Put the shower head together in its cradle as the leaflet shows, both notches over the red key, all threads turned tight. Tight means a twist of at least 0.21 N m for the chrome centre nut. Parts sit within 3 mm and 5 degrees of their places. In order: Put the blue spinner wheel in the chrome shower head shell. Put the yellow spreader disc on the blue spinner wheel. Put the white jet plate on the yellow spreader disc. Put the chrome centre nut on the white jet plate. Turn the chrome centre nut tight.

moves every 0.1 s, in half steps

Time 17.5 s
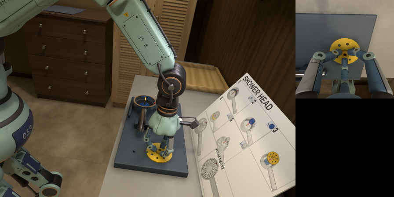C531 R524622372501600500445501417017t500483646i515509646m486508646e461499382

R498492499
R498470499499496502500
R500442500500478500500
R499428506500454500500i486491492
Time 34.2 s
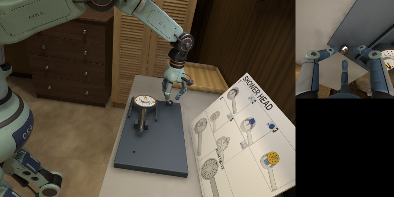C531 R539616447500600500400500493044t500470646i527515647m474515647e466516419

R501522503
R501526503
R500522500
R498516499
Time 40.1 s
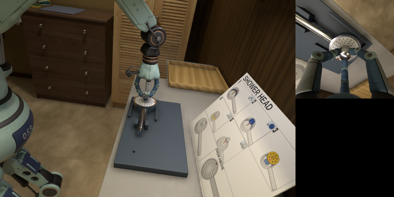C531 R511611436500600500508500600023t500481646i518510646m483510646e450490411

R498504499502614501500
R498502499502614501500
R498502499502612501500
R497502501502614501500
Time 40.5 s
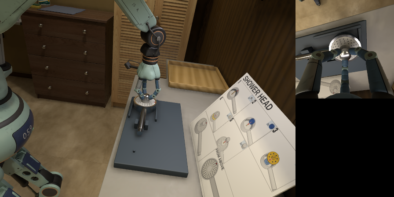C531 R511611436500600500581500559023t500481646i518510646m484510646e450490411

R499502502502612501500
R499502502502614501500i484492492m514489491
R499502502503614499500
R499502502503614499500
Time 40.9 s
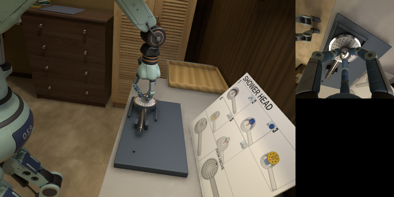C531 R511611436500600500597500477023t500481646i518510646m484510646e450490412

R500502500502614501500
R500502500502612501500
R502502501500612500500
R502502501500614500500
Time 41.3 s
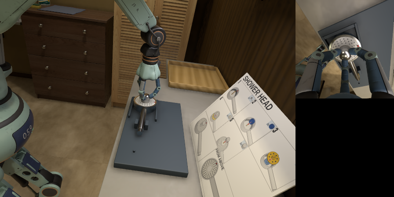C531 R511611436500600500547500412023t500481646i518510646m484510646e450490412

R502502501502614501500
R500502500502614501500
R500502500500612500500
R500502500500616500500
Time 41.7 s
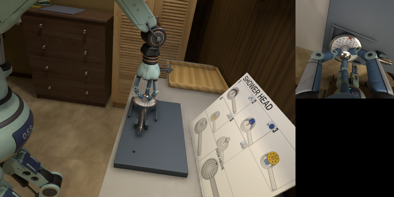C531 R511611436500600500465500406023t500481646i518510646m484510646e451490412

R501502498500614500500
R501502498500606500500
R500502500500566500500
hold
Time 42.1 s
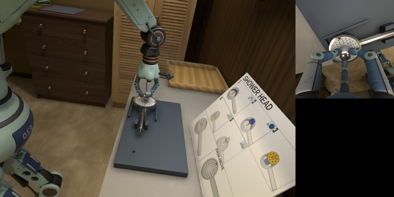C531 R511611436500600500417500444023t500481646i518510646m484510646e450490412

R500502500500504500500i484493493m514489492
hold
hold
R500500500t500509496i488494495m511492494
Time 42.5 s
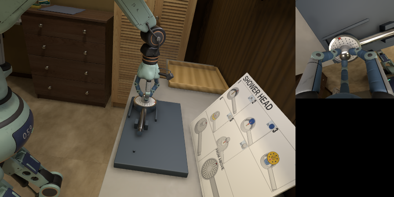C531 R511611436501600500416501445023t500481646i517510646m483509646e450490412

R500496500499496502500t500503499i496498499m504497499
R500496500499484502500t500499500i501500500m499501500
R500498500500464500500t500497500i503501500m498502500
R500498500500430500500t500497500i503501499m498502499
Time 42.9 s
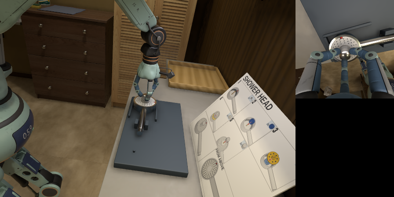C531 R511611436500600500429500429028t500478646i520512647m481510647e450490412

R500498500500398500500
R500500500498386499500
R500500500498382499500m499501500
R500500500500382500500
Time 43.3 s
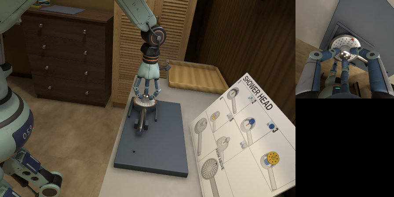C531 R511611436500600500507500400031t500477646i521512646m479512646e450490412

R500500500500382500500t500499500
R500500500498382499500
R500500500498384499500t500499500i501500500m499501500
R500500500500384500500i501500501
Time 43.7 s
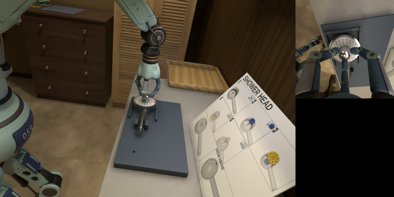C531 R511611436500600500582500442033t500476646i521512646m479512646e450490412

R500500500500380500500t500499501
R500498500498382499500
R500498500498380499500t500499500
R500500500498382499500
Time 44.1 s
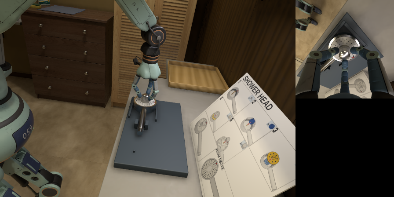C531 R511610436500600500596500528035t500475647i522512647m478513646e450490412

R500500500498382499500
R500500500498384499500
R500500500500382500500
R500500500498380499500
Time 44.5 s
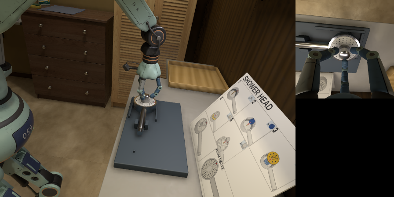C531 R511610436500600500539500592035t500474646i522512647m478513646e450490411

R500500500498382499500
R498500499498384499500
R498500499498382499500
R500498500498382499500
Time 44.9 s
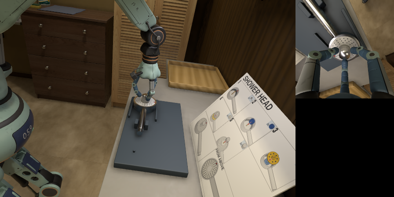C531 R511610436500600500454500589035t500474646i522512647m478513646e450490411

R500498500498382499500
R500500500498382499500
R500500500498382499500
R500500500498382499500
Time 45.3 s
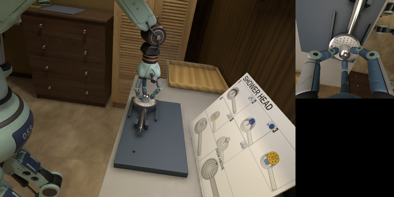C531 R511610436500600500402500520035t500474646i522512647m478513646e450490411

R500500500498390499500
R500500500500432500500
R500500500500476500500
R500500500500496500500
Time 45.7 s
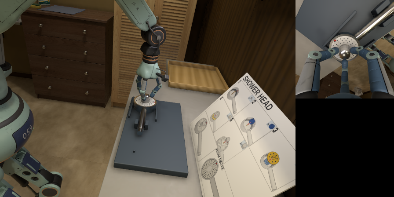C531 R511610436500600500402500479035t500474646i522512647m478513646e450490411

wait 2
Rt500504500i495498500m503498500
R500502500500502500500
R500502500500510500500t500504500i495497500m503498500
R500502500500520500500t500504500i499500499m504498500
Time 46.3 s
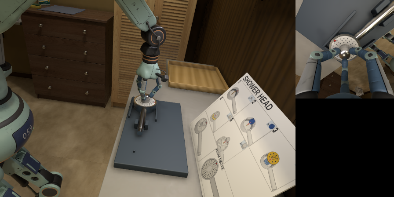C531 R511610436500600500402500482028t500478647i519511647m481511646e450490411

R500502500500538500500t500499500i500500499
R500502500500556500500t500501500i497499499m500499500
R500500500500580500500t500506498i491495497m505496497
R500500500502602501500t500511496i486492494m511493494
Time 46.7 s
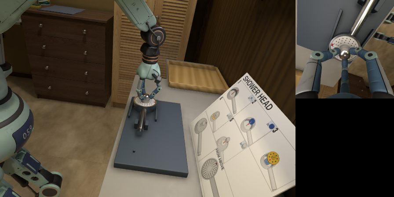C531 R511611436500600500403500523026t500478647i518510647m482511646e450490412

R500500500502614501500t500514494i482490491m516491491
R500500500502616501500i483491491
R500498500502616501500m515490492
R500498500502614501500i483493492
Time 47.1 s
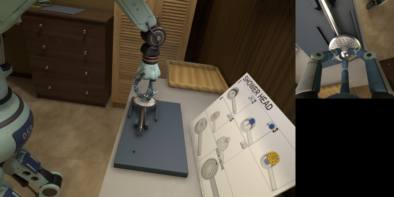C531 R511611436500600500454500589023t500480646i517509646m483511646e450490412

R500500500502614501500
R500500500502616501500
R500500500502614501500
R500500500502616501500
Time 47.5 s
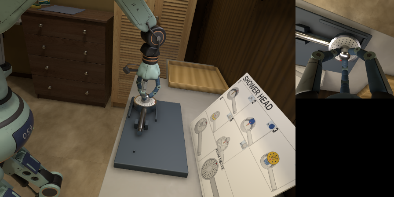C531 R511611436500600500537500593023t500480646i517509646m483511646e450490412

R500500500502616501500
R500498500502614501500
R500500500502614501500
R500500500502614501500
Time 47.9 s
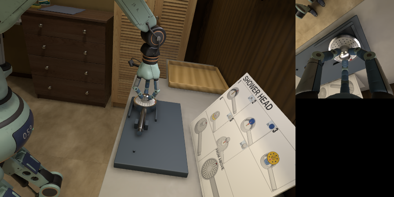C531 R511611436500600500595500532023t500480646i517509646m483511646e450490412

R500500500500614500500
R498500499500614500500t500511495i482493491
R498500499502614501500
R498500499502614501500
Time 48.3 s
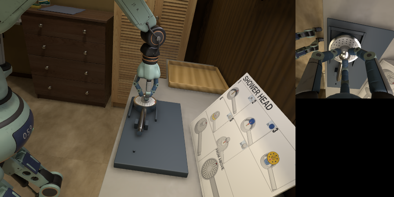C531 R511611436500600500586500449023t500481646i516509646m483511646e450490412

R500500500502614501500
R500500500500614500500
R500500500500614500500
R500500500502612501500
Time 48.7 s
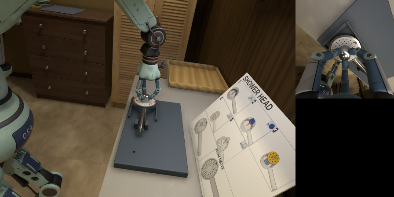C531 R511611436500600500518500402023t500481646i516509646m483511646e450490412

R500500500502614501500
R500500500500614500500
R500500500500616500500i482494491m514489492
R500500500502606501500
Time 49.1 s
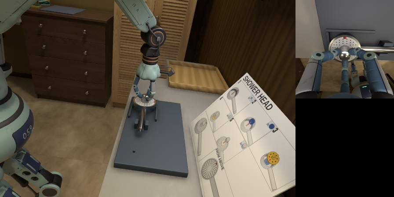C531 R511611436500600500437500422023t500481646i516509646m483511646e451490412

R500500500500568500500
R499498502500524500500
hold
R500500500
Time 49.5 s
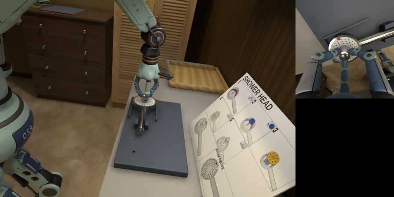C531 R511611436500600500416500445023t500480646i516510646m482510646e450490412

Rt500508497i487495494m511493495
R499498502t500503499i495498498m504497498
R499496502500498500500t500499500i501501500m499500500
R500496500500484500500t500497500i503502500m497501500
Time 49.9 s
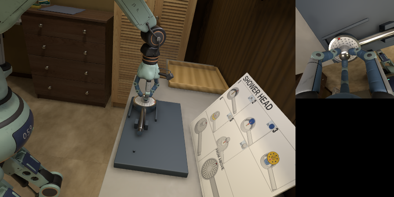C531 R511611436500600500417500444026t500479646i517510646m481511646e450490412

R500498500500464500500t500497500m497501500
R500498500498430499500
R500500500498400499500m500501500
R500500500498386499500t500499500i502501500
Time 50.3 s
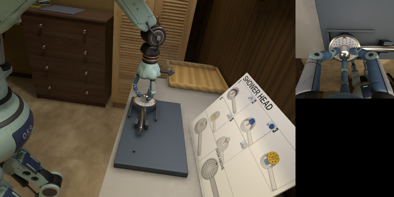C531 R511611436500600500454500411031t500476647i519512646m479512646e450490412

R500500500498384499500t500499500m500501500
R500500500500384500500t500499500i502501500
R500500500500382500500t500499500m499500500
R500500500498382499500i501500500
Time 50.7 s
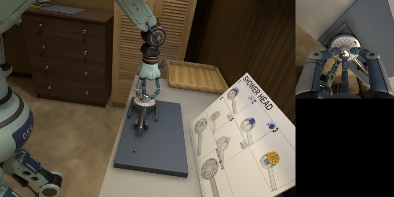C531 R511611436500600500539500408033t500475647i521513646m479513646e450490411

R500500500498382499500
R500500500498384499500
R500500500498384499500
R500500500500380500500
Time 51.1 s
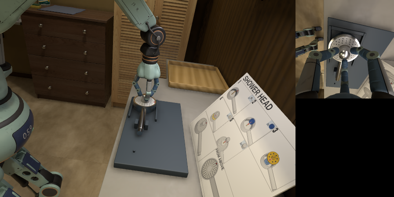C531 R511611436500600500596500471034t500475647i521513646m478512646e450490412

R500500500500380500500
R500500500498382499500
R500500500498382499500
R500500500498380499500
